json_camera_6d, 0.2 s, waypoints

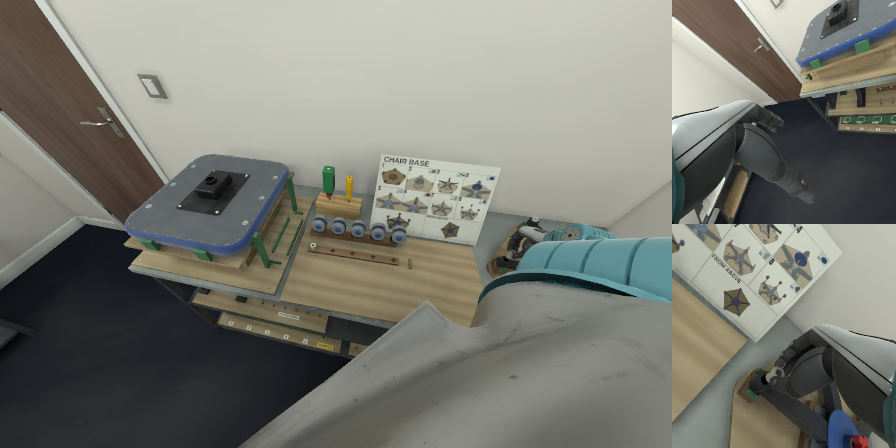R 578 92 726, 0 67 74, 20 -72 66, 12, tips 15 33 124, 21 62 125, 4 60 125. L -538 275 251, 0 67 74, 56 62 -55, 96, tips 15 12 123, 21 -106 124, 4 -106 125. Base. Head -34 48. Camera 719, 0 -67 -74
{"right": {"position": [0.578, 0.092, 0.726], "rotation": [-0.979, -0.149, 0.138, 0.203, -0.724, 0.659], "gripper": 0.012, "thumb": [0.015, 0.033, 0.124], "index": [0.021, 0.062, 0.125], "middle": [0.004, 0.060, 0.125]}, "left": {"position": [-0.538, 0.275, 0.251], "rotation": [0.829, -0.416, 0.374, 0.560, 0.616, -0.554], "gripper": 0.096, "thumb": [0.015, 0.012, 0.123], "index": [0.021, -0.106, 0.124], "middle": [0.004, -0.106, 0.125]}, "base": [0.000, 0.000, 0.000], "head": [-0.595, 0.838]}

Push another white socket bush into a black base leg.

{"right": {"position": [0.580, 0.093, 0.727], "rotation": [-0.979, -0.145, 0.140, 0.202, -0.724, 0.660], "gripper": 0.001, "thumb": [0.017, 0.047, 0.120], "index": [0.020, 0.052, 0.122], "middle": [0.005, 0.054, 0.123]}, "left": {"position": [-0.538, 0.275, 0.251], "rotation": [0.828, -0.417, 0.374, 0.560, 0.616, -0.554], "gripper": 0.096, "thumb": [0.015, 0.012, 0.123], "index": [0.021, -0.106, 0.124], "middle": [0.004, -0.106, 0.125]}, "base": [0.000, 0.000, 0.000], "head": [-0.593, 0.838]}
